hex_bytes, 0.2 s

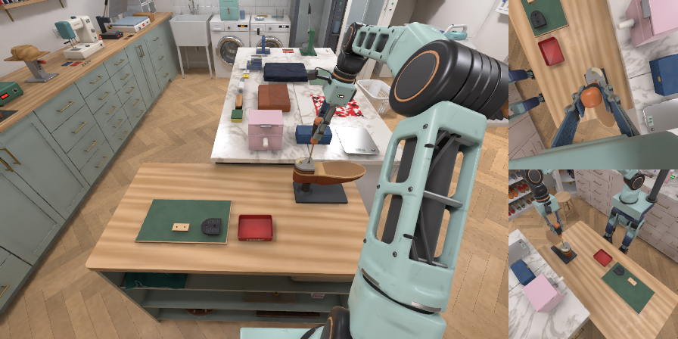R 213 430 634, -18 98 4, 7 -3 100, 31. Base. Camera 765, 0 69 72, 100 0 0

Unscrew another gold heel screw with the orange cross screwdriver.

8058167FF90F7F92B6FFF800800800
